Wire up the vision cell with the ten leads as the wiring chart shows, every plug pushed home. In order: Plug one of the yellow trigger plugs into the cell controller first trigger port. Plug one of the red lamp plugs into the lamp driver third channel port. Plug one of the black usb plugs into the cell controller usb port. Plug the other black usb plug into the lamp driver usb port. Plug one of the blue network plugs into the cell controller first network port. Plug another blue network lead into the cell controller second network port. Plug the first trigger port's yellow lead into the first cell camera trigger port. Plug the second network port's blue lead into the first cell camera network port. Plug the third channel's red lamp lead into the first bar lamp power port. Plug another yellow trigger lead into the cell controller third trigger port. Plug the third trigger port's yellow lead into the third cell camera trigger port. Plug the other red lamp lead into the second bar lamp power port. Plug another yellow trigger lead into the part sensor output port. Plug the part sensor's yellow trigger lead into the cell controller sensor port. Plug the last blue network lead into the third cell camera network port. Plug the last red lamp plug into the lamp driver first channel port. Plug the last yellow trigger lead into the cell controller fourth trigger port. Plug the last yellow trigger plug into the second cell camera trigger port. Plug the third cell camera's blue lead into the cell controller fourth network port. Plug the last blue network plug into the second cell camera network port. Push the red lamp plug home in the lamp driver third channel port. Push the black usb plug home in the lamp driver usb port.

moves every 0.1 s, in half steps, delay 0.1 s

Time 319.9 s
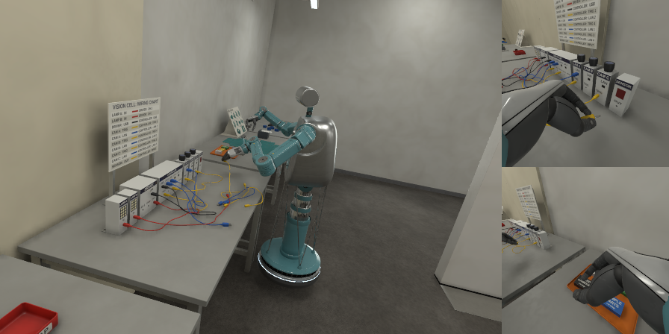C518 R516612852508574434401500487011t515528624i515566625m506543574e594602854 L478638702447575540561500579000t516464623i516443625m507455562e539617633

hold
hold
hold
hold
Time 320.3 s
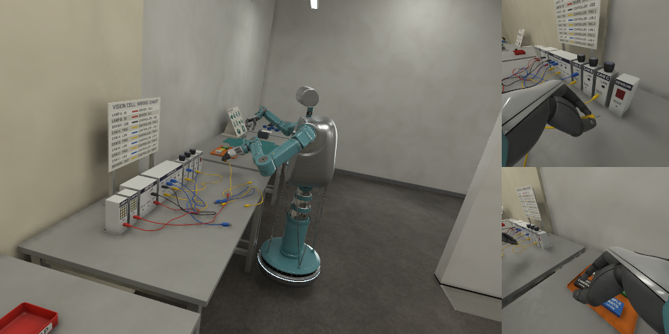C518 R516612851508575434401500487011t515528624i515566625m506543574e593602855 L478638702447574541561500579000t516464623i516443625m507455562e538617634

hold
hold
hold
hold
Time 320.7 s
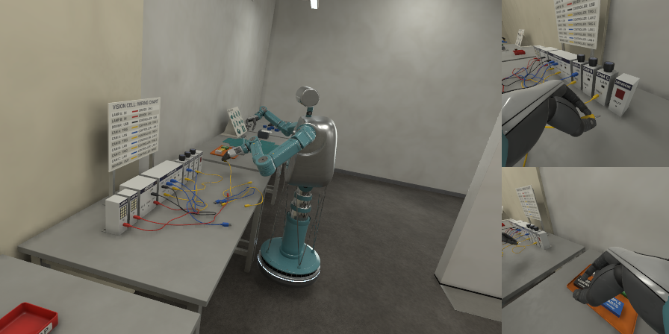C518 R516612851508575434401500487011t515528624i515566625m506543574e593602855 L478638702447574541561500579000t516464623i516443625m507455562e538617634

Lt501487496
hold
hold
L488508503500494500500
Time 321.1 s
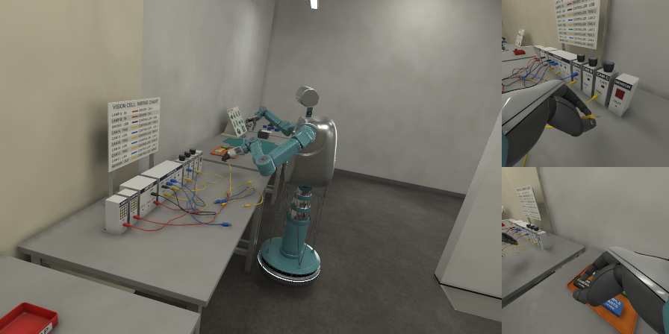C518 R516612851508575434401500487011t515528624i515566625m506543574e593602855 L478638702447574541561500579000t516464624i516443625m507455562e538617634

L471516507500486500500
L456526510499478498500
L448532512499472498500
L439536513500468500500t502485495i503516494
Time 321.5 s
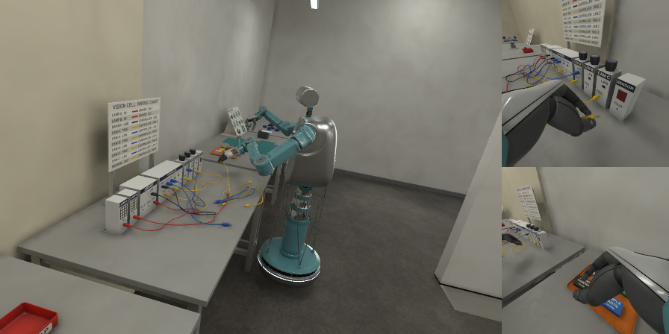C518 R516612851508575434401500487011t515528624i515566625m506543574e593602855 L471642703443575534551500586000t515464624i516443625m507455562e536619640

L433542515500466500500t502482493i504519492e476508580
L436544516500466500500t502479491i504523489e476502583
L442540514500468500500t503475489i503525487
L453536512500476500500t505473487i500528484
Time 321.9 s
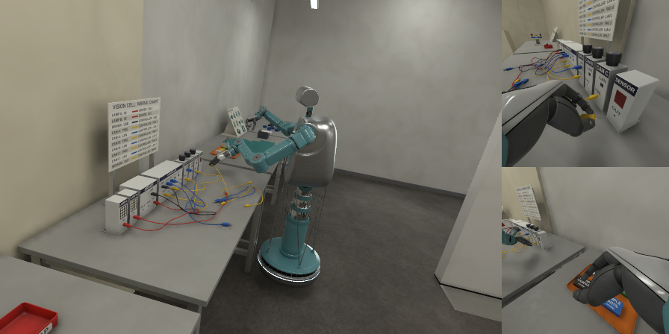C518 R516612851508575434401500487011t515528624i515566625m506543574e593602855 L458651706437575519529500596000t513463623i521444625m507455562e531622657

L462532511500484500500t508470485i503531482
L472526509t510470485
L482516505i505530483
L491508501t511473487i505528485
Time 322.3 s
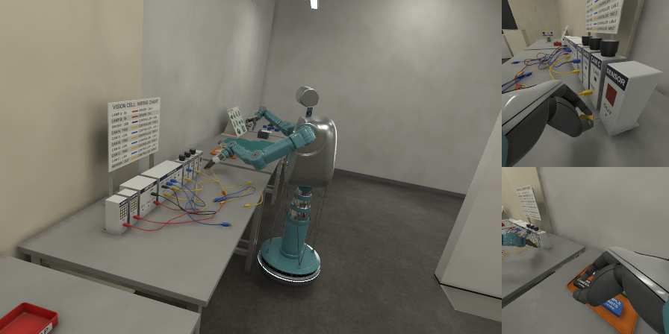C518 R516612851508575434401500487011t515528624i515566625m506543574e593602855 L450657707436576512519500598000t511463623i517444624m507455562e530621669

Lt510480492i503521490m500499499
Lt509487495i502514494
Lt507487496i502513495
hold
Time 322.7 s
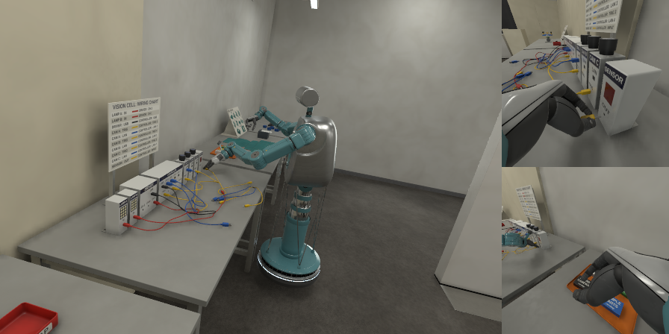C518 R516612851508575434401500487011t515528624i515566625m506543574e593602855 L449658707436575513519500598001t516464623i517443625m507454562e530621670

Li502513495m500500501
hold
hold
Lt501486495
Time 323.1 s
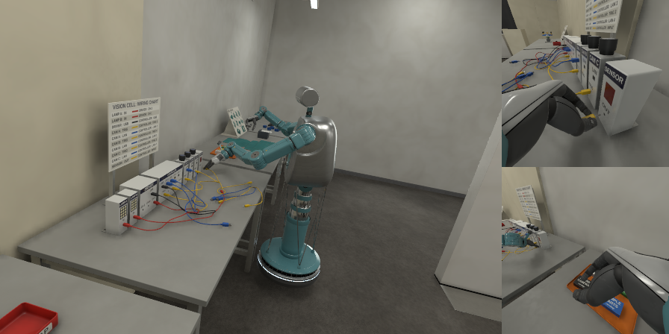C518 R516612851508575434401500487011t515528624i515566625m506543574e593602855 L449658707436575513519500598001t518465624i516443625m507454562e530621670

hold
L497500499499504498500
L494500499499508498500
L493498500501508497500
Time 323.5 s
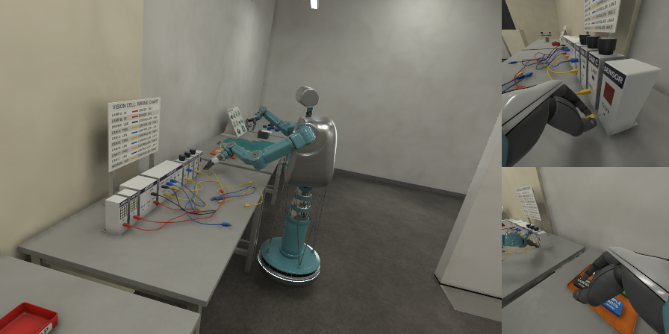C518 R516612851508575434401500487011t515528624i515566625m506543574e593602855 L449658707436576514521500598001t517464624i516443625m507454562e530621669

L492500503
L491500504
L492500503
L491500501
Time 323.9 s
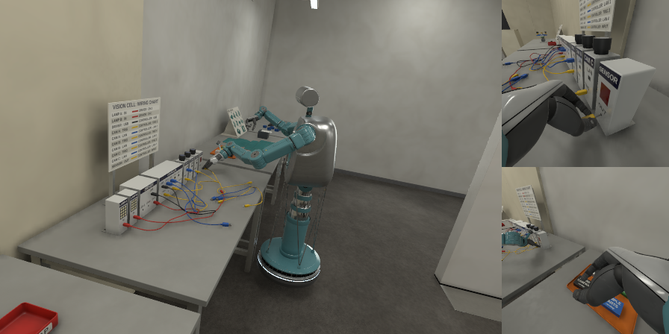C518 R516612851508575434401500487011t515528624i515566625m506543574e593602855 L448658708438577516524500597001t517464624i516443625m507454562e529621669

L491500501
hold
Lt501486495i502514494
L498500501t501483493i503518492
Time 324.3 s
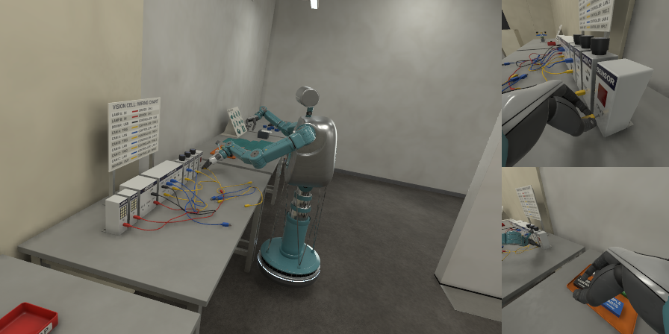C518 R516612851508575434401500487011t515528624i515566625m506543574e593602855 L446658708438577516524500597001t517464624i516443625m507454562e529620670

Lt502479491i504521490
Lt502482493i503519492
L498500501t503478491i505523490
L494500502t503475489i505526487
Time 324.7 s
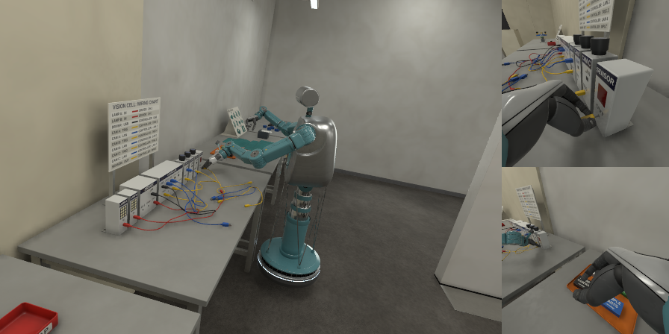C518 R516612851508575434401500487011t515528624i515566625m506543574e593602855 L446658708438577515524500597000t516464623i516443624m507454562e529620670

L491500504t504471486i506529484
L489500505t504469485i506531483
L487502506i506531483
L487502506t505470485
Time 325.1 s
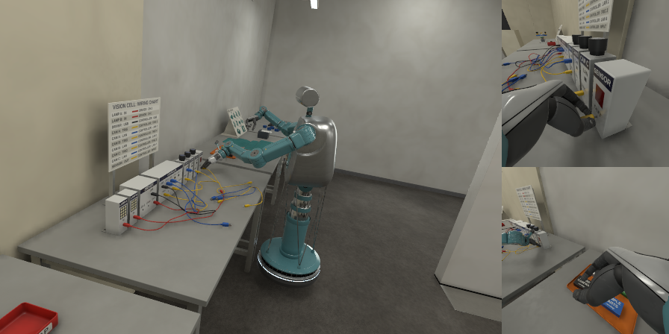C518 R516612851508575434401500487011t515528624i515566625m506543574e593602855 L445658708438577515523500597000t515463623i516443625m507454562e528619671

L486500507
L483502507
L481502508
L484502505
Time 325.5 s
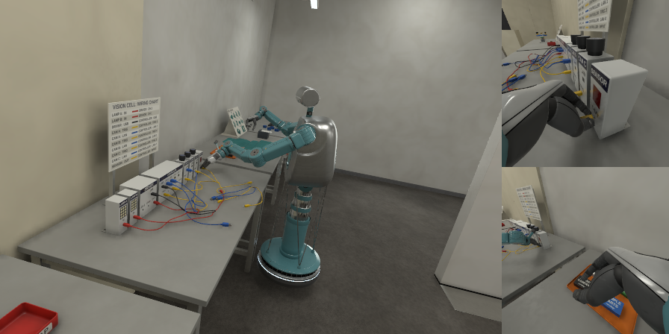C518 R517611851508575434401500487011t515528624i515566625m506543574e593602855 L444658708438577515523500597000t513463623i516443625m507454562e528619673

hold
hold
hold
L497502502
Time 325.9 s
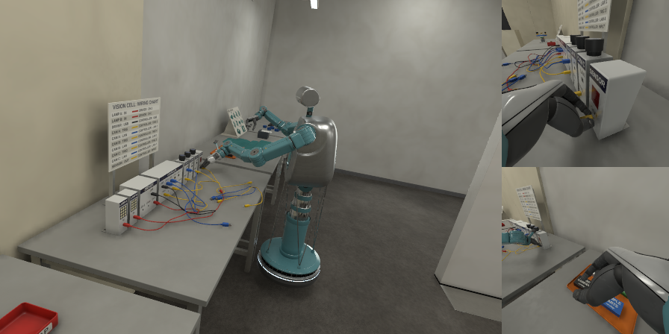C518 R517611851508575434401500487011t515528624i515566625m506543574e593602855 L443658709438577515523500597000t513463623i516443625m507454562e528618673

L502500499t505477490i505524488
Lt501492497i501509497
Lt499500500i500499500
Lt499501500i500499500
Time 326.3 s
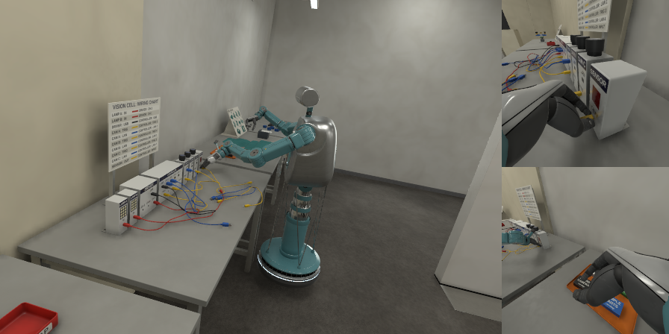C518 R516612851508575434401500487011t515528624i515566625m506543574e593602855 L443658709438577515524500597001t513464623i516442625m507454562e528619672

Lt500501500i500498500
L500502500t500502500i500498500
Lt500502500i500498500
Lt500502500
Lt501502500m500501502
L506502498t502502500i500499500m500502506
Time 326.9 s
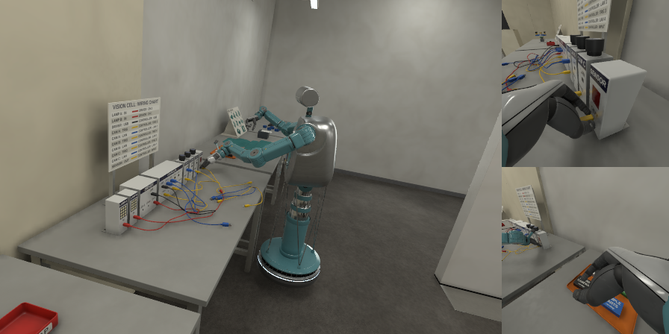C518 R516612851508575434401500487011t515528624i515566625m506543574e593602855 L443658709438577516524500597006t512467623i516439625m507454563e528619672

L513502498499500503500t502502501i499498500m500501504
L518502495499498503500m500501507e505504485
L521502496501498502500m500500504
L521502496502498503500t501501500m500499504
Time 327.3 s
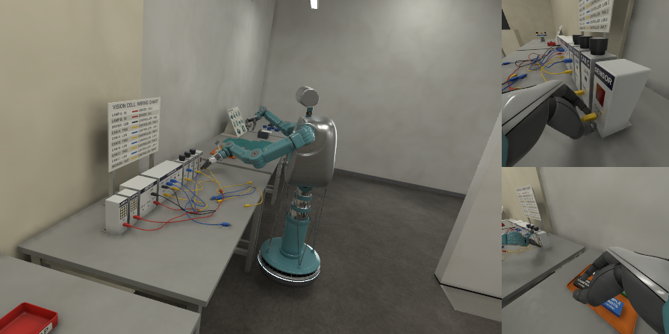C518 R516612851508575434401500487011t515528624i515566625m506543574e593602855 L446658708437576515523500597008t514469624i515437625m507456568e529620670

L519504497m500500502
L515504497499498503500m500500502
L511502498
Lm499500502
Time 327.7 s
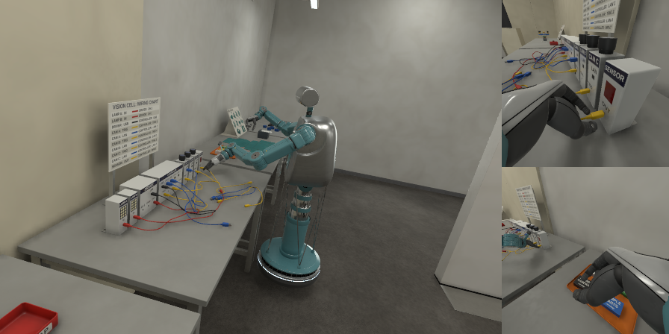C518 R516612851508575434401500487011t515528624i515566625m506543574e593602855 L450659707435574515522500598009t515470624i515436625m507456572e530622668

hold
hold
Lt500496500i500504500m500500501
hold
hold
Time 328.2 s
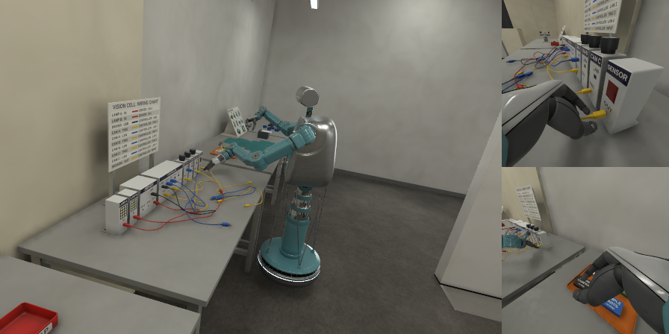C518 R516612851508575434401500487011t515528624i515566625m506543574e593602855 L450659707435574514522500598009t515470624i515437625m506456574e531622667

Li500501500
Lt500494498i501506498m500500499
Lt500500501i500501500m500500501
Lt500497499i500504499m500500499
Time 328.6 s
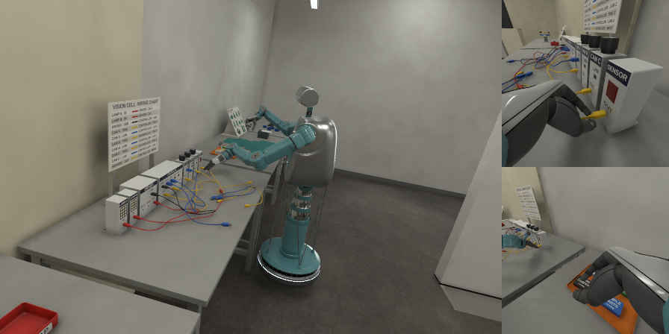C518 R516612851508575434401500487011t515528624i515566625m506543574e593602855 L450659707435574514522500598000t515464623i516442625m506456574e531622667

Lt501490497i502511496m500500498
Lt502480492i503520492m500500497
Lt502484494i503516493m500500497
Lt501490496i502511496m500500497
Lt501490497m500500497
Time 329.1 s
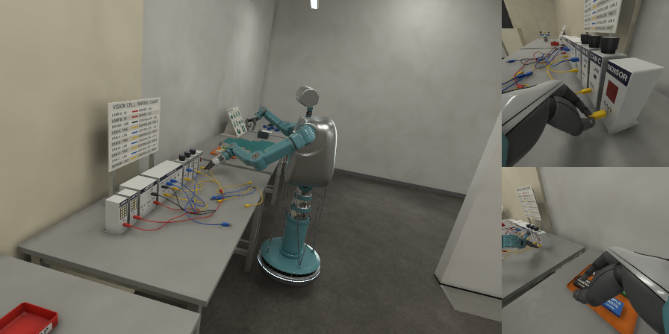C518 R516612851508575434401500487011t515528624i515566625m506543574e593602855 L450659707435574514522500598000t516461623i516445624m506456571e531622667

Lt502481493i504519492m500500497
Lt504471486i506528485m500500497
Lt504470485i506529484m500500497
Li506530483m500500497
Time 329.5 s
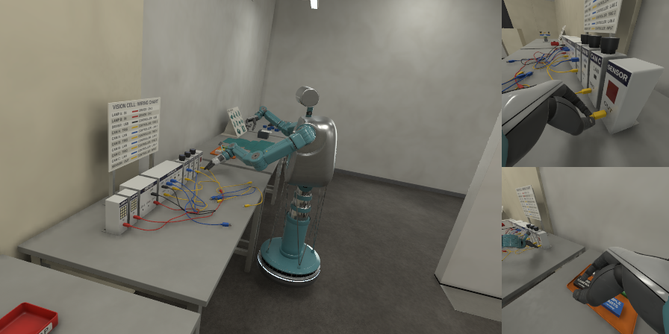C518 R516612851508575434401500487011t515528624i515566625m506543574e593602855 L451659707435574514522500598000t516461623i516446624m506456568e531622667

Lt504470484m500500497
Lm500500497
Lt504469484i506530483m500499498
hold
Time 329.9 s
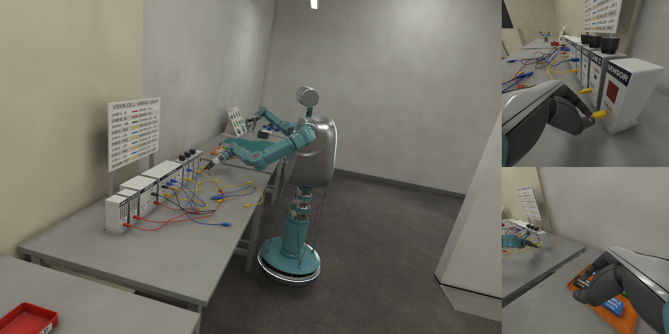C518 R516612851508575434401500487011t515528624i515566625m506543574e593602855 L451659707435574514522500598000t516460623i517446624m506456564e531622667

hold
L495500503
L491502504
L487500506
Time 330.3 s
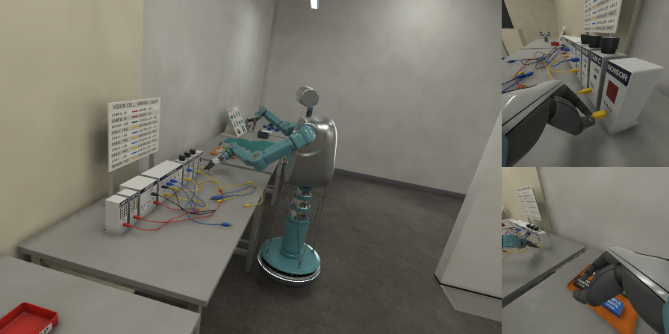C518 R516612851508575434401500487011t515528624i515566625m506543574e593602855 L450659707435574514522500598000t515460623i516446624m506455563e531622668

L486500507
hold
hold
hold
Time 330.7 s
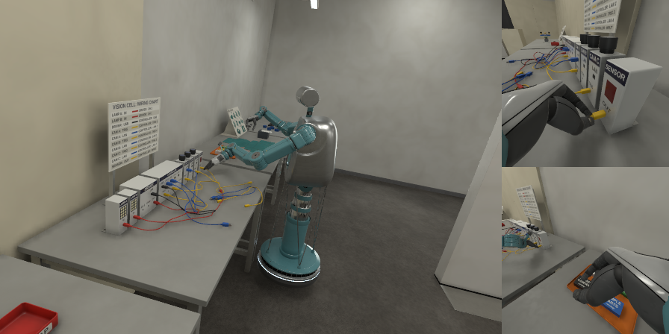C518 R517611851508575434401500487011t515528624i515566625m506543574e593602855 L450659707435575514521500598000t514460623i516446624m506455563e530622669

L497500502
L500500500t505470486m500500499
L500502500t503479491i504522489m500500502
Lt502498499i501504498m500502506
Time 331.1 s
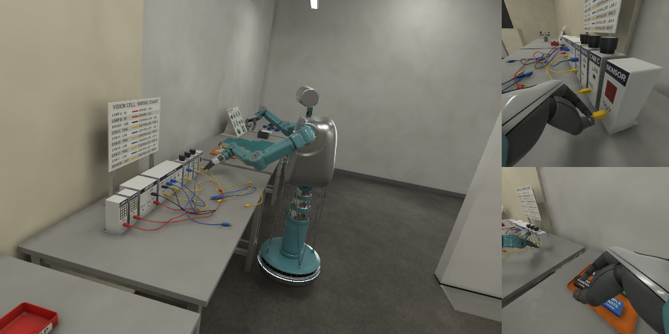C518 R516612851508575434401500487011t515528624i515566625m506543574e593602855 L450659707435574514522500598000t515460623i516446625m506455563e530622668

Lt501511501i499490500m500500507
Lt500513501i498488500m500501505
Lt500513501i498488501
Lt500506501i499494501m500500502
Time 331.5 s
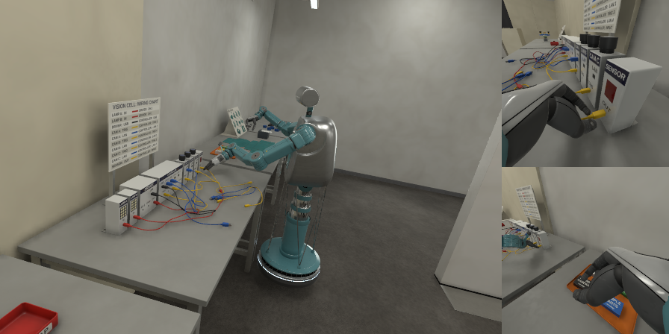C518 R516612851508575434401500487011t515528624i515566625m506543574e593602855 L450659708435574515522500598008t515469624i516437625m506456570e530622668

Lt500501500i500499500m500500502
L502498499t500499500i500501500m500500502
L508490497m500500502
L514482496m500500502
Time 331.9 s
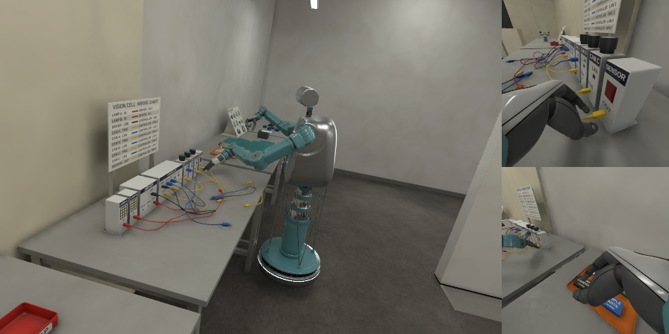C518 R516612851508575434401500487011t515528624i515566625m506543574e593602855 L450659707435574514522500598013t515473624i515433625m507456572e530622668

L523472495500504500500i500501500
L528468491500508500500m500500502
L526468488500518500500e503494446
L521470488500530500500e504488430
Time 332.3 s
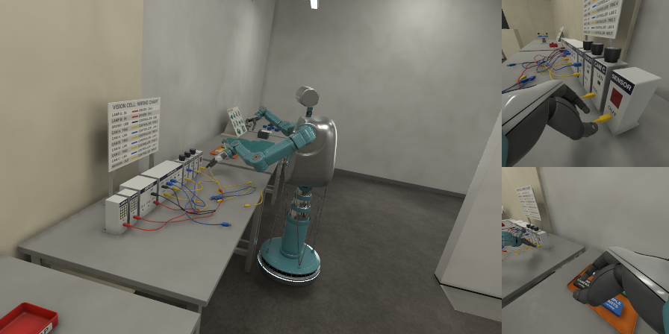C518 R516612851508575434401500487011t515528624i515566625m506543574e593602855 L455653706435574518526500596013t515472624i515434625m507457574e531622663

L520470487500536500500
L521472488500538500500
L521474488500538500500
L522478486502538499500
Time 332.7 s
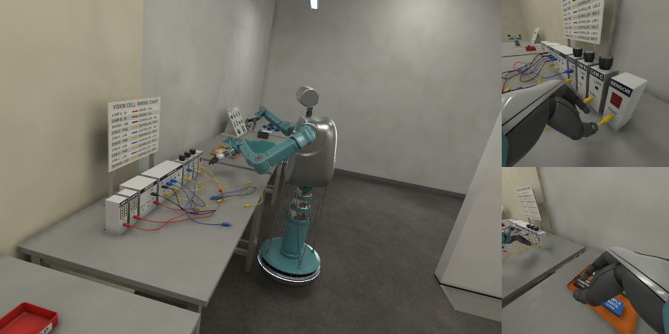C518 R516612851508575434401500487011t515528624i515566625m506543574e593602855 L460646704442574534551501586013t515472624i515434625m507457575e533620648

L521480484502538499500
L522482486500538500500
L522484486500538500500e521464434
L522486486500538500500
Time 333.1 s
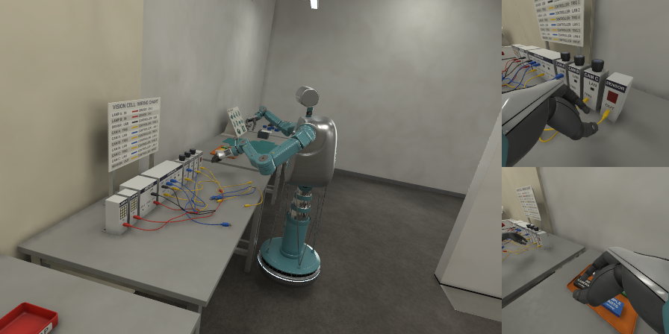C518 R516612851508575434401500487011t515528624i515566625m506543574e593602855 L465642702454574548572500569012t515472624i515434625m507457575e538616633

L523488485500538500500
L526490485500538500500
L526492485502538499500
L528494484501538497500
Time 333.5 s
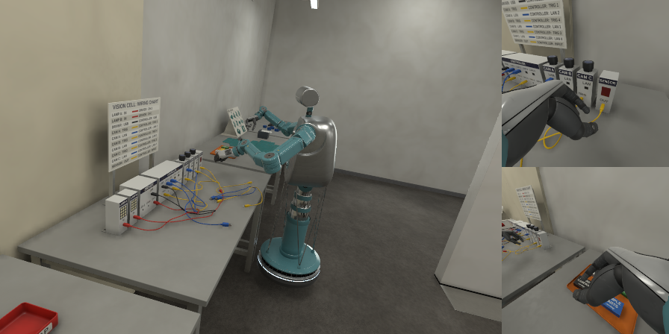C518 R516612851508575434401500487011t515528624i515566625m506543574e593602855 L471640699469574559589501546012t515472624i515434625m507457575e543608620

L531496485499538498500
L531498485500538500500
L532502484500538500500
L535504484500538500500
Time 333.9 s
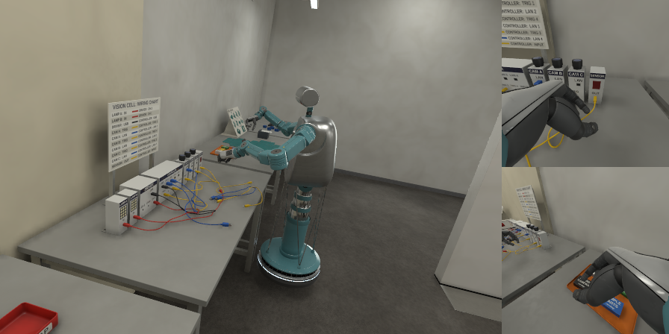C518 R516612851508575434401500487011t515528624i515566625m506543574e593602855 L478639696487575565598500520012t515472624i515434625m507456575e550599611

L535506484502538499500
L537506483502538499500
L539508484500538500500
L539510484500538500500
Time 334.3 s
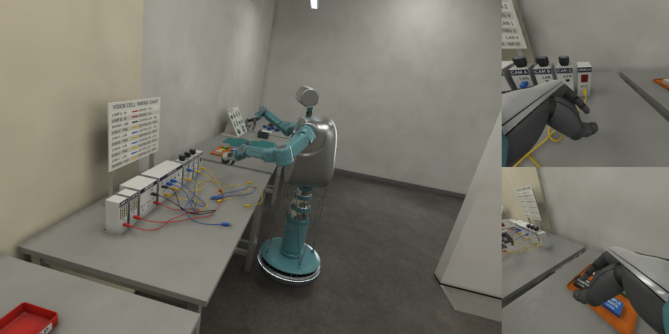C518 R516612851508575434401500487011t515528624i515566625m506543574e593602855 L487641693505574567600500492012t515472624i515434625m507456575e555592605

L542512484499538498500
L542514484500538500500
L544516488500540500500
L546518486500540500500
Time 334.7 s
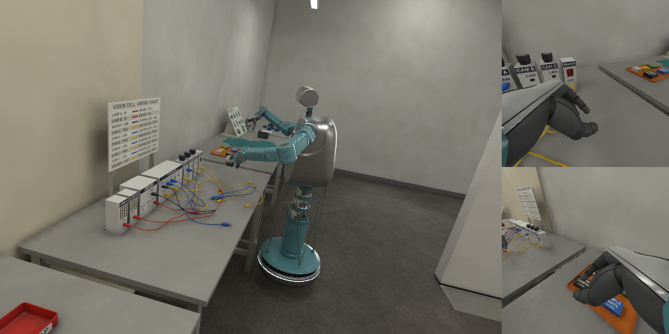C518 R516612851508575434401500487011t515528624i515566625m506543574e593602855 L496643689523575562594500466012t515472624i515434625m507457575e558588603

L547518488502540499500
L547520491502540499500
L543526493500540500500
L542528494500538500500
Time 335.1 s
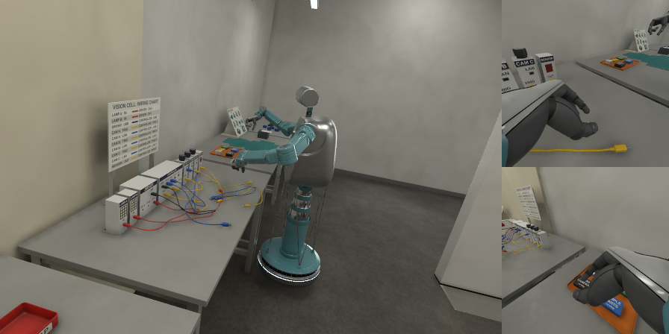C518 R516612851508575434401500487011t515528624i515566625m506543574e593602855 L507648686540574554580500440012t515472624i515434625m507457575e559589603

L534528497500532500500
L524526501500526500500
L518526505500516500500e487508509
L513524508e492504505
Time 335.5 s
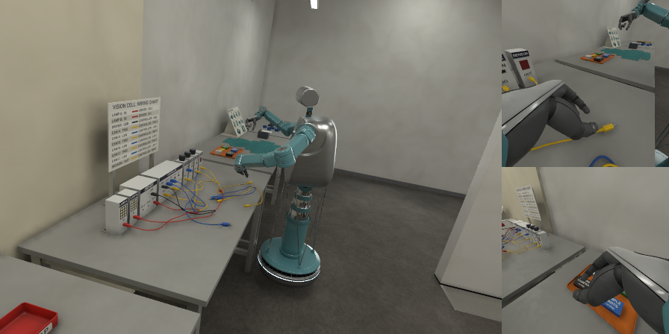C518 R516612851508575434401500487011t515528624i515566625m506543574e593602855 L514654686551574544565500424012t515472624i515434625m507457575e557593605

L506516506e498506504
hold
hold
hold
